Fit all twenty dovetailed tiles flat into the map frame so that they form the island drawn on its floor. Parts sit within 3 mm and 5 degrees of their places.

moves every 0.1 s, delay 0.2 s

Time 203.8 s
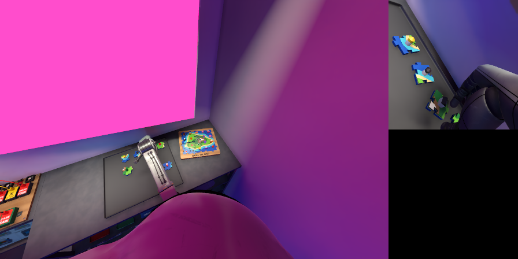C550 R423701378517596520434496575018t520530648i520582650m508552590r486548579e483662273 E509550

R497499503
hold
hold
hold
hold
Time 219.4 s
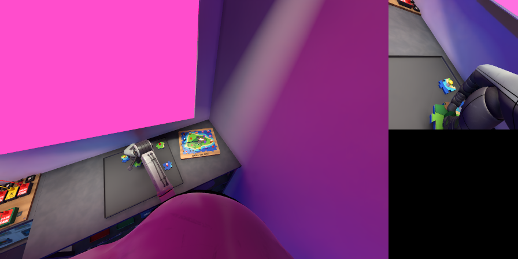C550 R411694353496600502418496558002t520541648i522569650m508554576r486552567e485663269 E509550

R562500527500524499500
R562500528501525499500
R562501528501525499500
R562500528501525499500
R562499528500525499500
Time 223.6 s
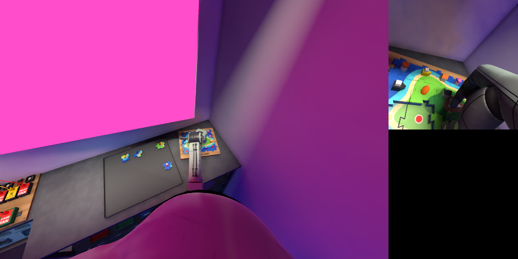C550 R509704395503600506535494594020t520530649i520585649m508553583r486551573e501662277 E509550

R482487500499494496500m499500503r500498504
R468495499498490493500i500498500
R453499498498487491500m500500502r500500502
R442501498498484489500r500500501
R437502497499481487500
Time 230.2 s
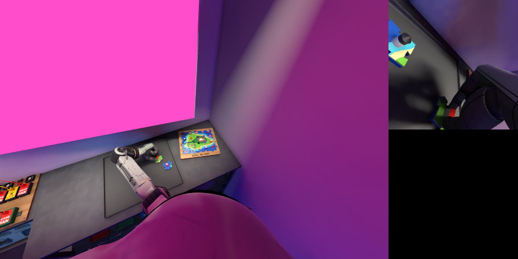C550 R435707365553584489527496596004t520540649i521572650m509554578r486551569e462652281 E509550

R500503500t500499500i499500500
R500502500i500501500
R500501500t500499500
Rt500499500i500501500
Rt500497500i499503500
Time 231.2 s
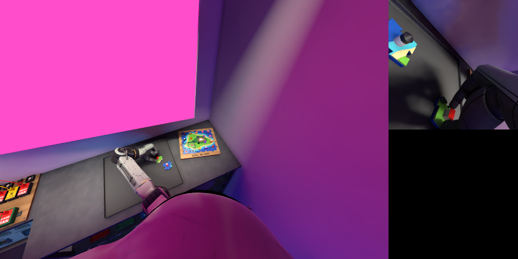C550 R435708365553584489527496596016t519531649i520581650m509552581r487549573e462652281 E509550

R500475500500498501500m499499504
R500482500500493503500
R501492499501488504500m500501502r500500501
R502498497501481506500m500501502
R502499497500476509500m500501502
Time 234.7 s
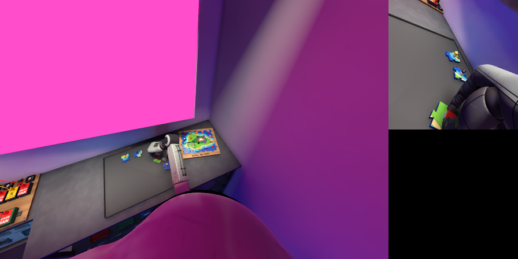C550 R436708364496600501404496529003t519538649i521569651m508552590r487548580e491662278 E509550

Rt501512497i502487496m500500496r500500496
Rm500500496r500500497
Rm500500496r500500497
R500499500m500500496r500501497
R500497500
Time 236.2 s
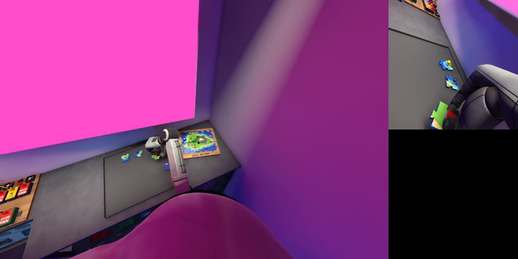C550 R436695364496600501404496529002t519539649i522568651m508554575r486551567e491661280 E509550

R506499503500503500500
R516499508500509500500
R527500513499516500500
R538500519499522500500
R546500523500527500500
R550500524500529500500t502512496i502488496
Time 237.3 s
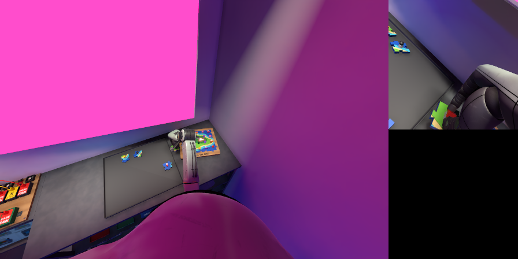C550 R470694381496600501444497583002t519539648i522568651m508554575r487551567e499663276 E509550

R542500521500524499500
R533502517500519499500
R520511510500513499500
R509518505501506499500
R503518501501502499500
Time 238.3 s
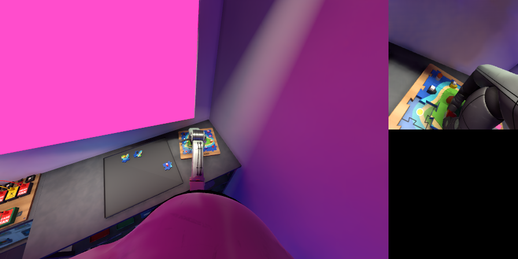C550 R497702394496600503496497600002t519539648i522568651m508554575r487551567e502662278 E509550

R500500500501499500500
R500501500501499501500
R500502499501499501500
R500503499
R500505500
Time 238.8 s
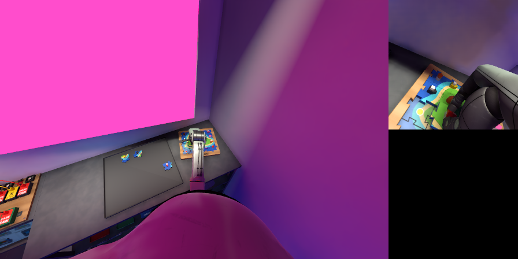C550 R497703394495600504494496600002t519539648i522568651m508554575r487551567e502662277 E509550

R500506500
R500506500
R500505500
hold
hold
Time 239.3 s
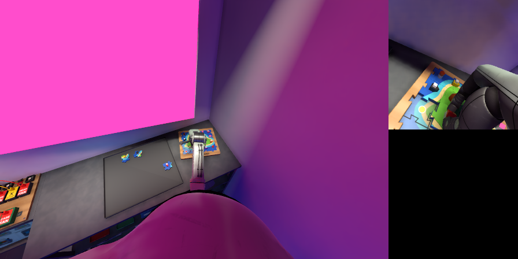C550 R497706394495600504494495600002t519539648i522568651m508554575r487551567e502662276 E509550

hold
R500502500t501506499i501494498
R500504500t500501500i500499500
R500503500t500499500i500501500
hold
Rt500499500i500501500
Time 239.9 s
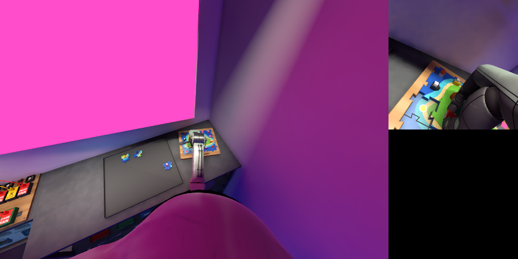C550 R497707394495600505494495600004t519538649i521569651m508554575r487551567e502662276 E509550

Rt500499500
Rt500495500i499505500m500500501r500500501
R500499500t500490500i498512499m500500502r500498506
R500495500t500487500i498515498m500499508r500499506
R500489500t500493500i499508499m500497508r500499506
R498481500t500499500i500502500m500499508r500499506
R494477499t500504500i500498501m500500506r500499505
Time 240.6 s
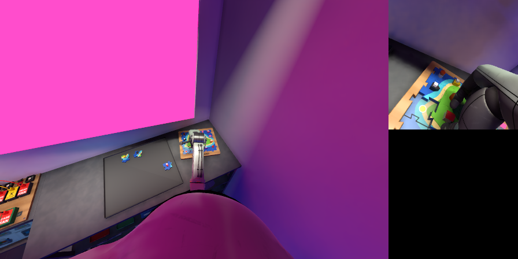C550 R497705394495600504494495600021t519527649i520582649m508553581r487550573e502662276 E509550

R483485497499501500500t500504500m499502504r500499504
R471494495499502500500t500503500m500500503
R457499492500502499500m500500502
R446500489500503499500
R441500487500503499500
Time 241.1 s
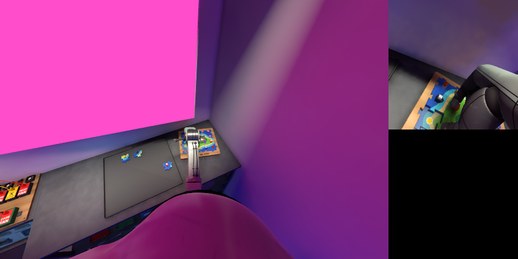C550 R484698392496600504497496600017t519530649i520582650m508552589r487548579e498663276 E509550

R440500487500503499500
R439501487500503500500
R439502488500503500500
R439502488500503500500
R439503488500503500500
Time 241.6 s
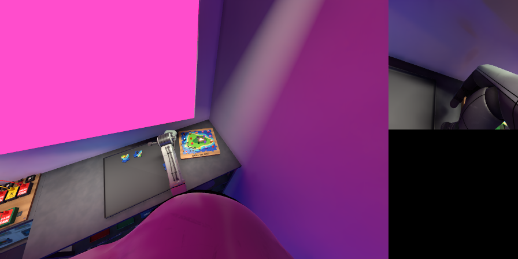C550 R454698386498600505503496600017t519531649i520582650m508552589r487548579e490663274 E509550

R439504488499503499500
R439503488499503500500
R440503488500503500500
R443503488500503500500
R451502490500502500500
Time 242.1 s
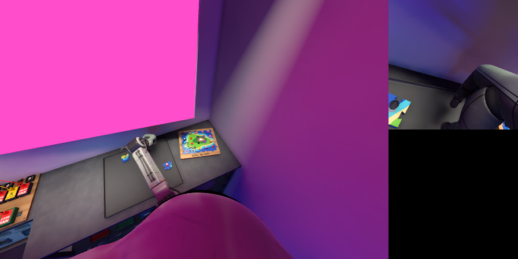C550 R420700379500600504509496600017t519531649i520582650m508552589r487548579e475658279 E509550

R463501492500501500500
R478501495500501500500
R489500498
hold
hold
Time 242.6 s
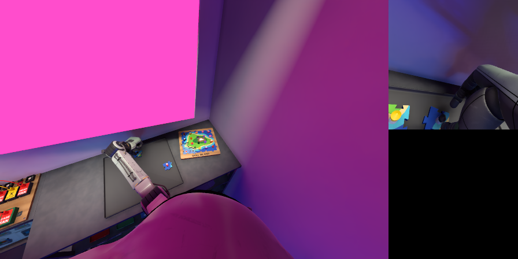C550 R399701375501600504513496599017t519531649i520582650m508552589r487548579e461652282 E509550

hold
R500508500t500503500i500495500
R500516500t500504500i501494500
R500517500t500504500i501493500
R500513500t500504500i501494500
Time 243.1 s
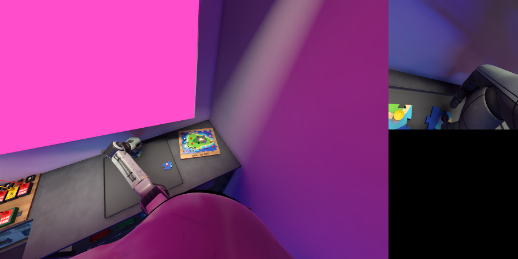C550 R398704375501600504513496599015t519532649i520580650m508552589r487548579e461651283 E509550

R500508500t500504500i501494500
Rt500504500i501494500
Rt500504500i501494500
Rt500504500i500494500
Rt500501500i500498499
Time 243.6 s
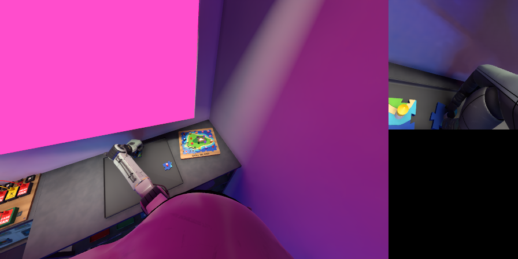C550 R398709375500600504513496599003t520538649i522569651m508552589r487548579e461651283 E509550

Rt500504499i500494498m500500499
Rt501509497i502491496m500500496r500500497
Rt501512496i502488496
Ri502489496m500500496r500500496
Rt501512497i502489496m500500496r500500497
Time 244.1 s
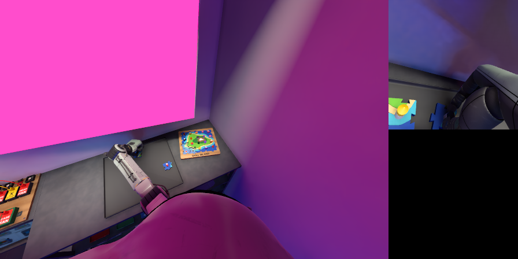C550 R398709375500600504513496599001t519539648i522567650m508552587r487549578e461651282 E509550

R500499500i502488496m500500496r500500497
R500497500m500500496r500500497
R500491500m500500496r500501497
R500485500
R500479500t502511497m500500497r500501497
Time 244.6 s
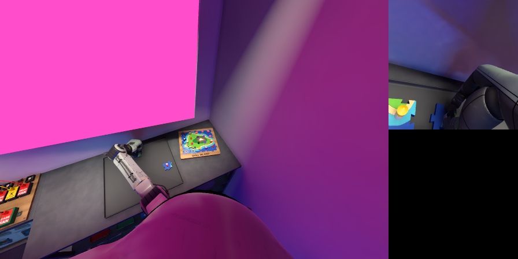C550 R398707375500600504513496599001t519540648i522567650m508552580r487549572e461651282 E509550

R500476500
R500478500m500501498r500501497
R500484500
R500491500
Rm500501499r500501499
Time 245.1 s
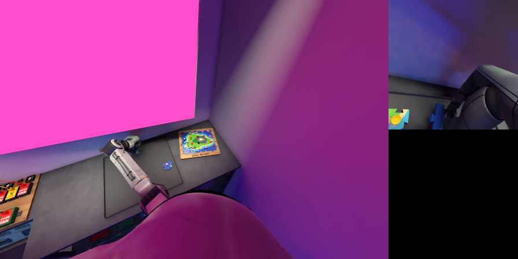C550 R398696375500600504513496599001t519540648i522567650m508553577r487550568e460651283 E509550

hold
hold
R504499500500499500500
R510498501500496500500
R524499502500490500500
R538500503500483500500
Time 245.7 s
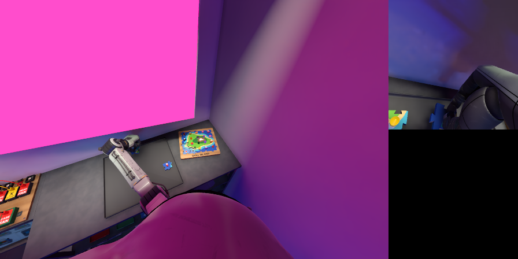C550 R399695375500600504511496599002t519540648i522567650m508554576r487551567e462652282 E509550

R548500503500479500500
R551500503500478500500
R551500504500478500500
R550500504500478500500
R550501504499478500500
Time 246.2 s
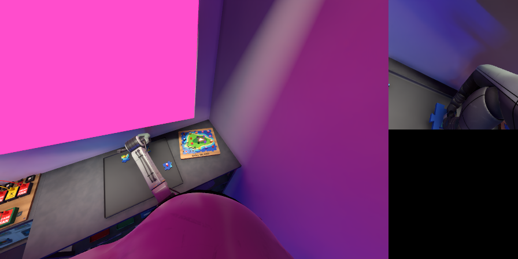C550 R422695377499600504476496597002t519540648i522567650m508554576r487551567e481661276 E509550

R550501504499478500500
R550500504500478500500
R550500504500477500500
R552500504500476499500
R555500504500476499500
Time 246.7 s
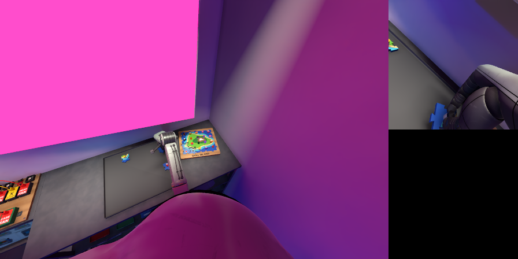C550 R450695378497600504438495578002t519540648i522567650m508554576r487551567e494662276 E509550

R558500505499474500500
R561500505499473500500
R560500505500474499500
R553501504499476499500
R540505503499481499500t503512497i502489497
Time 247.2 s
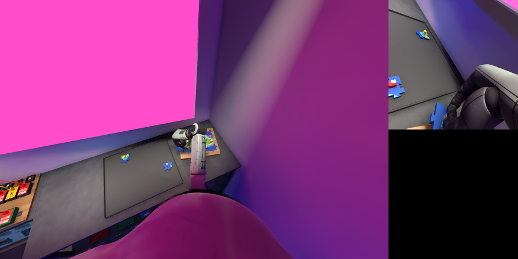C550 R482695380495600503408495540002t519540648i522567650m508554576r487551567e507657289 E509550

R523514502499489499500
R510519501499495499500
R503517501
R500512500
R499505499500500499500
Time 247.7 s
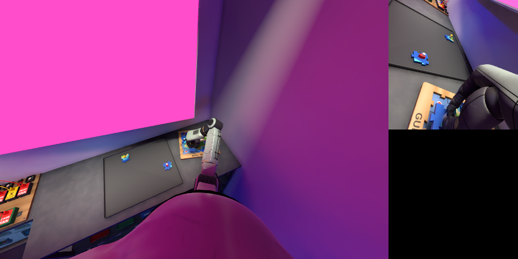C550 R497701381495600502401495516002t520540649i523568651m508554576r487551567e513652297 E509550

hold
R500500500
hold
R501500500500499501500
R502500500501498503500
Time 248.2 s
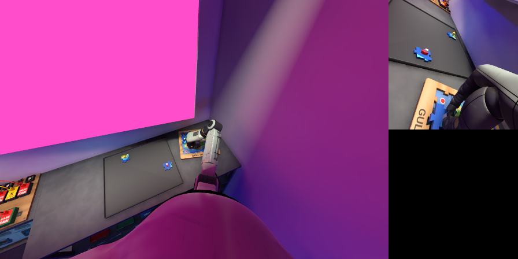C550 R497703381496600502401496516002t520540649i523568651m508554576r487551567e512652297 E509550

R502501501501498504500
R501502500
R500503500
R500505500
R500505500
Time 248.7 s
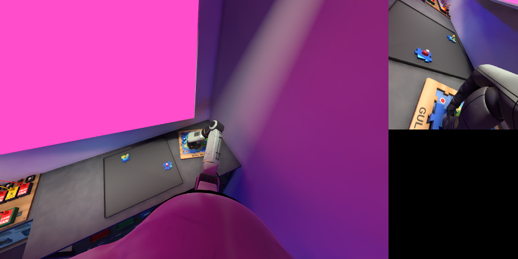C550 R498704381491600502401491514002t520540649i523568651m508554576r487551567e513652297 E509550

R500505500
hold
R500501500
hold
hold
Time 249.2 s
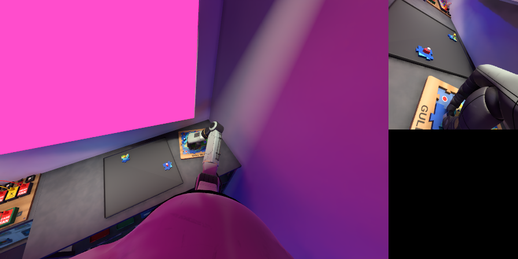C550 R498706381492600502401491514002t520540649i523568651m508554576r487551567e514652298 E509550

R500502500t501508498i500491497
R500504500t500503499i500497499
Rt500499500i500501500
R500501500
Ri500501500
Rt500499500i500501500
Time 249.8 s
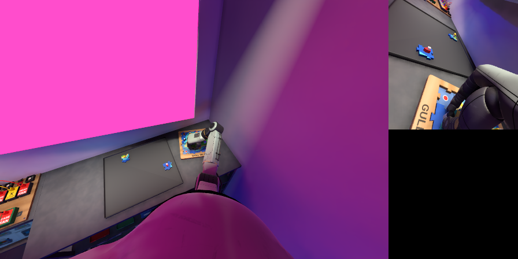C550 R498707381492600502401491514004t520539649i522570651m508554576r487551567e514652298 E509550

R500500500t500497500i500503500
R500499500t500492500i499508499m500498503r500499503
R500494500t500489500i498511499m500499504r500499506
R499487499t500492500m500499509r500499506
R497481499t500497500m500501506r500499507
R493478499t500501500m500500504r500499506
R481485497501499500500t500503500m500500503r500499505
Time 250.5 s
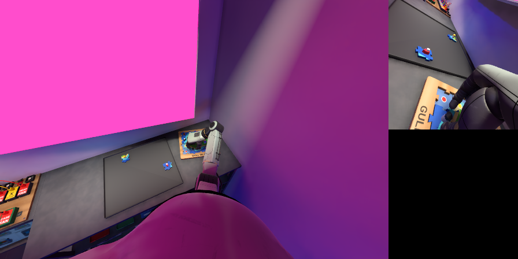C550 R498703381492600502401491514019t520528649i521581650m508553582r487550573e513652297 E509550

R466495495503499499500r500499503
R451500493504498499500m499500503
R441500492505497499500m499500503
R437500491505497500500
R436500490505497500500m500500502
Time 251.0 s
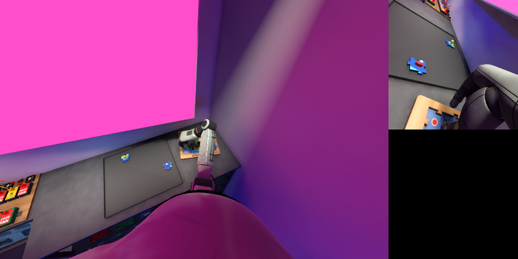C550 R480698379493600507401492511017t520531649i520582650m508553587r487548579e504656292 E509550

R436501490506498500500
R436501491506498500500
R435502490506497500500
R435502490506497501500
R436503491506497501500
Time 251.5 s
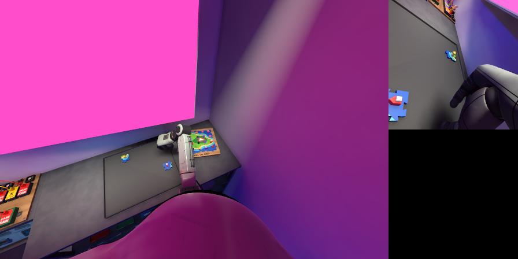C550 R448698375495599516400494506017t520531649i520582650m508552589r487548579e494658286 E509550

R436503491506497500500
R435503491506497500500
R435504491506497501500
R436504491506497501500
R439503491506498501500
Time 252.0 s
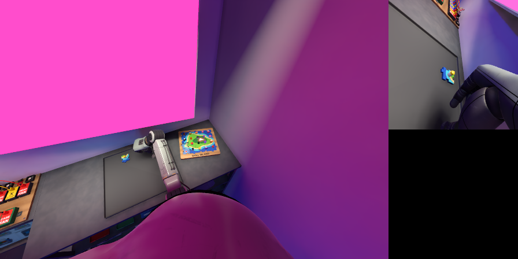C550 R408700370495596527400495499017t520531649i520582650m508552589r487548579e479657285 E509550

R447502492505498501500
R458501494504498501500
R474500497
R488500499
hold
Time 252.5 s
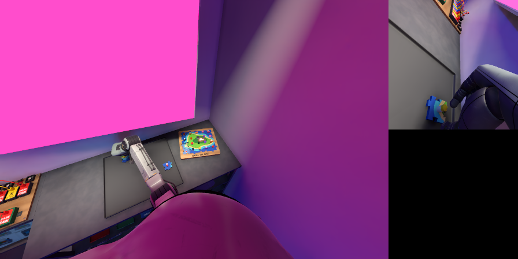C550 R381701367493594534400495495017t520531649i520582650m508552589r487548580e468653286 E509550

hold
hold
R500500500
R500501500t500501500i500498500
R500508500t500505500i500495500
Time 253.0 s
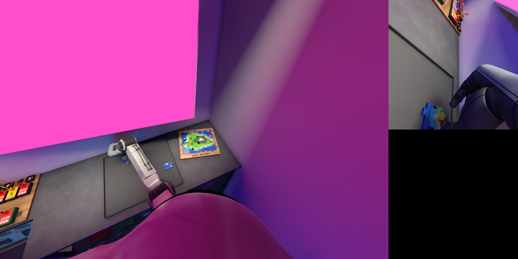C550 R378701367493593535400494494017t520531649i520582650m508552589r487548580e466652287 E509550

R501514500i500495500
R501515500t499504500i500494500
R500512500t500504500i501494500
R500507500t500504500i501494500
Rt500504500i501494500
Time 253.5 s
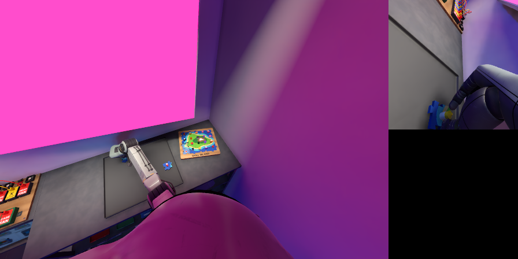C550 R378708367493593535400494494008t519537649i521575650m508552589r487548580e466652287 E509550

Rt500504500i501495500
Rt499504500i500494500
Rt500503499i500496499
Rt501507498i501493497m500500497r500500498
Rt502512496i502489495m500500496r500500496
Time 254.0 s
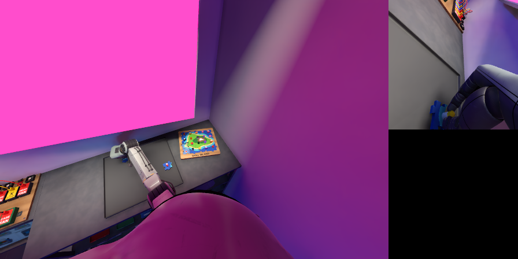C550 R378708367493593535400494494002t519540649i521569651m508553589r487548580e466652287 E509550

hold
R500500500t501512496i502489496m500500496r500500496
Rm500500496r500500497
R500499500t501511497m500500496r500500497
R500497500m500500496r500501497
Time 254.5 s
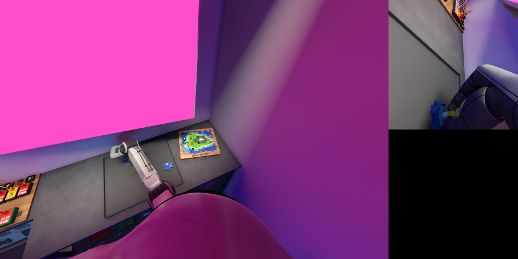C550 R378708367493593535400494494001t519541648i522569650m508553583r487548574e466652287 E509550

R500491500
R500485500m500500496r500501497
R500479500
R500476500m500501497r500501497
R500478500
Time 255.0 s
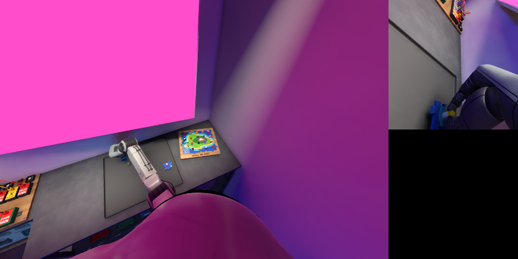C550 R378702367492593535400494494001t519541648i522569650m508553578r487550570e466652287 E509550

R500484500
R500491500m500500499r500501499
hold
hold
hold
